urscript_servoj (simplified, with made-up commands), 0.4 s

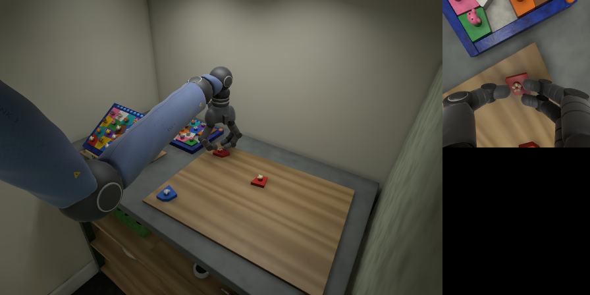R joints 19 10 11 82 23 -104 16, 778 -489 39, 0 0 -100, 62 -79 0, 19, tips 0 -21 158, 15 20 160, -15 20 160. Torso joints 924. Base. Camera -20 -671 563, 82 18 -54, 23 -97 2
servoj([0.3400, 0.1776, 0.1842, 1.4381, 0.4025, -1.8195, 0.2828])
rq_move(223)
set_thumb([0.000, -0.021, 0.158])
set_index([0.015, 0.020, 0.160])
set_middle([-0.015, 0.020, 0.160])
set_torso([0.924])
set_base([0.000, 0.000, 0.0000])

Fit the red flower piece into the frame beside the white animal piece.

servoj([0.3384, 0.1668, 0.1948, 1.4092, 0.4011, -1.7843, 0.2754])
rq_move(221)
set_thumb([0.000, -0.022, 0.158])
set_index([0.015, 0.021, 0.160])
set_middle([-0.015, 0.021, 0.160])
set_base([0.000, 0.000, 0.0005])
